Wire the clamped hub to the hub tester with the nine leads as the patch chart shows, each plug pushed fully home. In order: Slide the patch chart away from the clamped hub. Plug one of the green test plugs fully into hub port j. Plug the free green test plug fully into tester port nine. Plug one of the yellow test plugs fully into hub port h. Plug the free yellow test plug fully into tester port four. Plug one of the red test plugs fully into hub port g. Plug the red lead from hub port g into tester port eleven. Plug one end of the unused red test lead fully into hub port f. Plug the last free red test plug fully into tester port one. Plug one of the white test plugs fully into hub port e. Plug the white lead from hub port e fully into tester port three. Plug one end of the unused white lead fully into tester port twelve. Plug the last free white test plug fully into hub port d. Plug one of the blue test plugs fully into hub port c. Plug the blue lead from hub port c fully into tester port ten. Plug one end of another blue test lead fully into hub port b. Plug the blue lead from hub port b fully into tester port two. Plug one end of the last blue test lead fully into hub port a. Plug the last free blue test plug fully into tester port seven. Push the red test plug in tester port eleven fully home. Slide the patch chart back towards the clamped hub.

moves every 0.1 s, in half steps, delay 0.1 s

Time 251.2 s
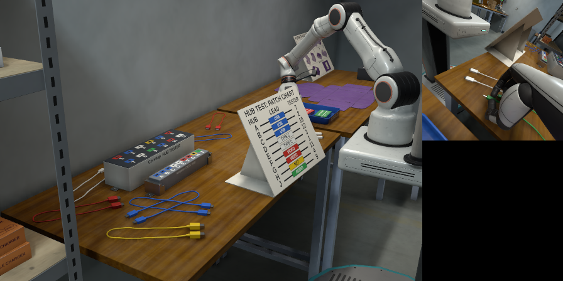C521 R595664729520598491471497404000t525551654i526578657m509564590r486560580l469559573e625544693

R416476475500504507500
R390482465500506507500
R382486459503508508500t501505497i501495497
R381490450503508508500t501506497i501494497
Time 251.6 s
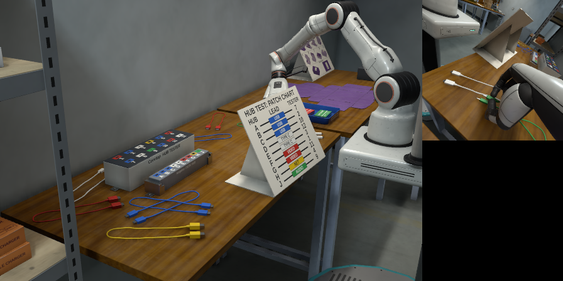C521 R575659724515598490468495405000t525552654i526578657m509564589r486560580l469559572e618544689

R385490443504508510500t501507497
R386490437502510511500t501508497i501493496
R389488433502510511500t501509496i501492495
R393490426502508511500i502491495
